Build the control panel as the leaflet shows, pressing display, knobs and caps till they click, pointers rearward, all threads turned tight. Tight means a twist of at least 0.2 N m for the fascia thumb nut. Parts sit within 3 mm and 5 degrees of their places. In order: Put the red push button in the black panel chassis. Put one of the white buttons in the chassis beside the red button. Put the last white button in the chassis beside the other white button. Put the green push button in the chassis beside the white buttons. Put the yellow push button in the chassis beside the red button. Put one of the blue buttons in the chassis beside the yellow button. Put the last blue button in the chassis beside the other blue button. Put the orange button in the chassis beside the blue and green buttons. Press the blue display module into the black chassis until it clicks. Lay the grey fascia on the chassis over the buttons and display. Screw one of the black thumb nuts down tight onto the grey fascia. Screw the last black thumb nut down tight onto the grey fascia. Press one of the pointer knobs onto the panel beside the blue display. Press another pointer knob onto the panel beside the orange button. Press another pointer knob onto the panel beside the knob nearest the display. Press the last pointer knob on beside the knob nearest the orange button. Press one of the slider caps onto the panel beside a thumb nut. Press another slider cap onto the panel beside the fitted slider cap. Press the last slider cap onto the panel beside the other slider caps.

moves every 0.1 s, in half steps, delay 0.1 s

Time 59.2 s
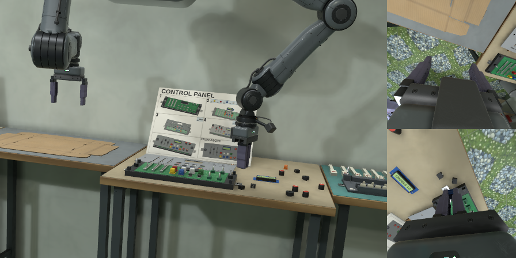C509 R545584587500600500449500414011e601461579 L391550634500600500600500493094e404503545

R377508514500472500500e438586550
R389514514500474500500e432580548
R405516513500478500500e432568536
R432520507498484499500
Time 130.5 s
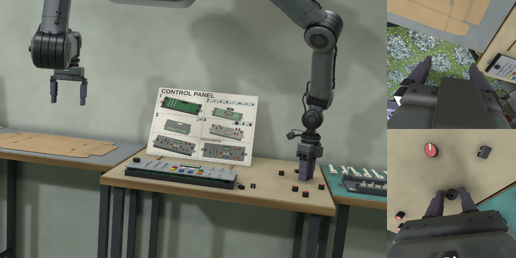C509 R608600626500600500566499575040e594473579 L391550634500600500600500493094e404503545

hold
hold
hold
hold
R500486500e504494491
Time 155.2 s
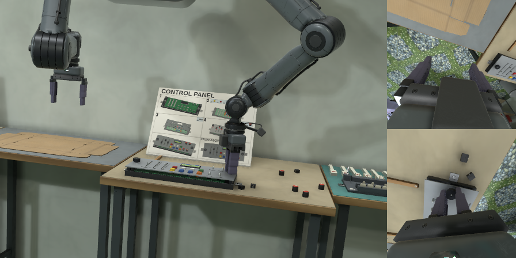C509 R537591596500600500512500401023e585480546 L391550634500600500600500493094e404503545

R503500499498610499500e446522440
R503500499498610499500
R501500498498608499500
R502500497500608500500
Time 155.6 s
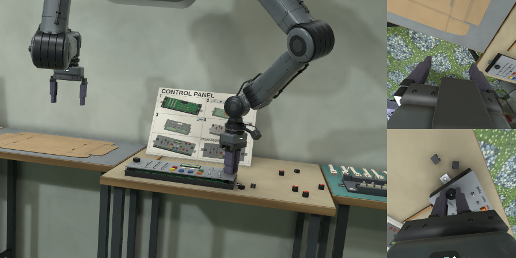C509 R537591596500600500434500425023e573484534 L391550634500600500600500493094e404503545

R502498497500610500500
R502498497498610499500e391522451
R501498498498608499500
R499498497498608499500
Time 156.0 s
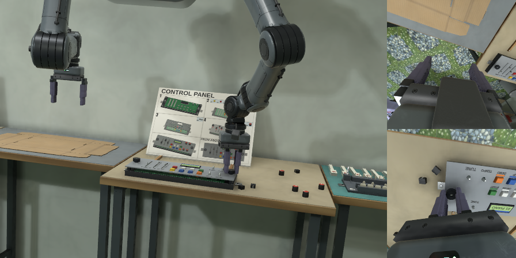C509 R538591596500600501400500500023e553489522 L391550634500600500600500493094e404503545

R499498497500608500500
R499498497500602500510
R499498497499562502509
R499498497499520502500
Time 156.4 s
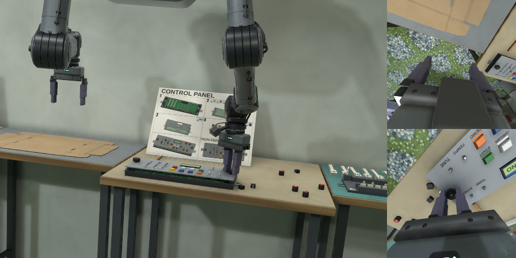C509 R538591596500600500429500570023e529492518 L391550634500600500600500493094e404503545

hold
R496500502500492500500
R496500507500452500500
R499500504500410500500
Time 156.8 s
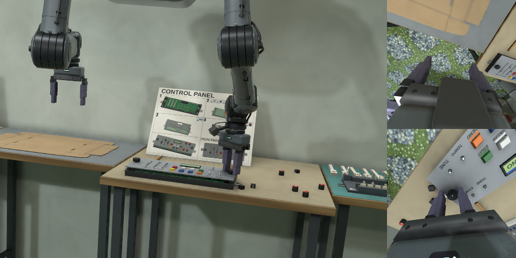C509 R537591595500600500426500567032e526492518 L391550634500600500600500493094e404503545

R503500499500392500500
R500500500502390501500
R497500501501392503500
R500500500499392502500
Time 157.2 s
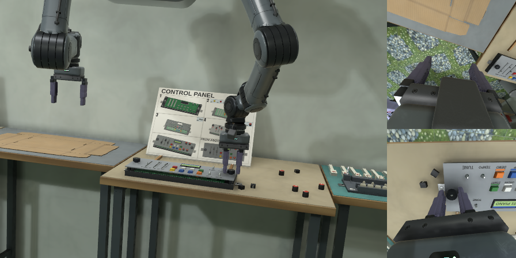C509 R538591595500600501400500492032e549489520 L391550634500600500600500493094e404503545

R500500500500392500500
R500500500500392500500
R500500500499390502500
R499500502499390502500
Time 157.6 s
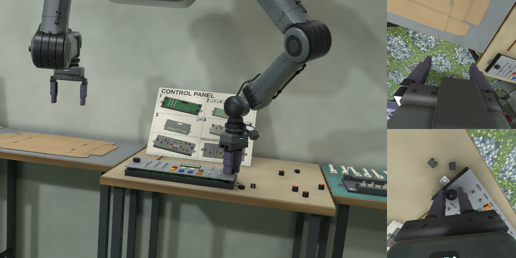C509 R538591595500600500440501420032e570485531 L391550634500600500600500493094e404503545

R500500500500392500500
R500500500500392500500
R498498499499392502500
R500498500500392500500
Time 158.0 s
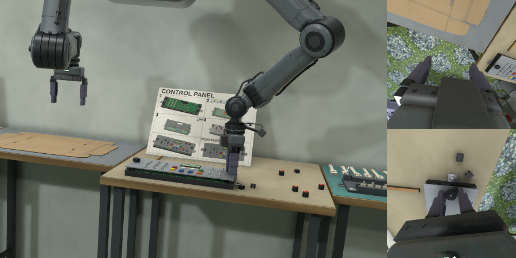C509 R538591595500600500520500402032e584480545 L391550634500600500600500493094e404503545

R500500500500392500500
R500500500499390502500
R500500500499390502500
R500500500500392500500
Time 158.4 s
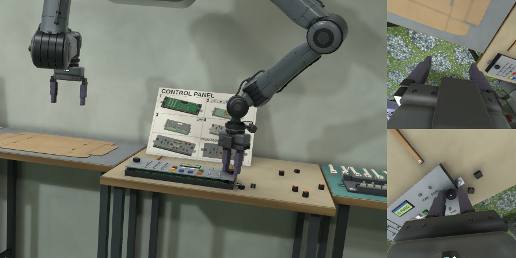C509 R538591595500600500587500450032e590477556 L391550634500600500600500493094e404503545

R500500500500392500500
R500500500500390500500
R500500500500390500500e507494522
R498500499499390502500
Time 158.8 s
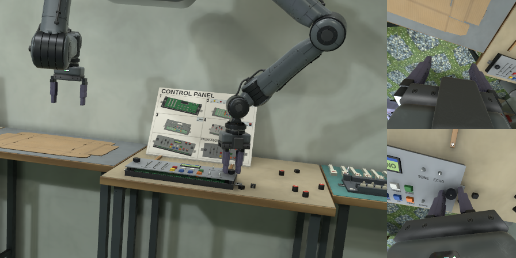C509 R538591595501600500595499532032e593474564 L391550634500600500600500493094e404503545

R500500500499392502500
R501500503500392500500
R500500500500390500500
R500500500500398500468
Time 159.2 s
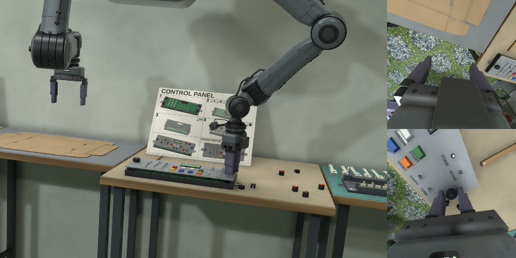C509 R538591595500600500540500592032e594473569 L391550634500600500600500493094e404503545

R500500500500438500500
R500500500500480500500
hold
R500500500500500500500
